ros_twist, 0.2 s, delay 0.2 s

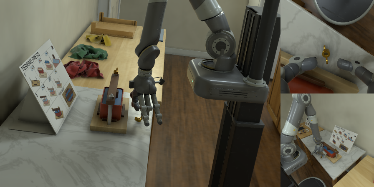R 356 5 883, 1 0 -100, -40 91 0, 37, tips 0 -31 158, 30 125 157, 0 29 160, -30 125 157. Base. Camera 500 1676 1654, -7 -92 -38, -99 4 11

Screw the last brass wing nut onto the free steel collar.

twist: {linear: {x: 0.000, y: -0.001, z: -0.051}, angular: {x: 0.00, y: 0.00, z: 0.00}}
gripper: {position: 0.032}
thumb: {thumb_x: 0.000, thumb_y: 0.019, thumb_z: 0.000}
index: {index_x: 0.000, index_y: 0.000, index_z: 0.000}
middle: {middle_x: 0.000, middle_y: -0.022, middle_z: -0.001}
ring: {ring_x: 0.000, ring_y: 0.000, ring_z: 0.000}
cmd_vel: {linear: {x: 0.000, y: 0.000}, angular: {z: 0.00}}
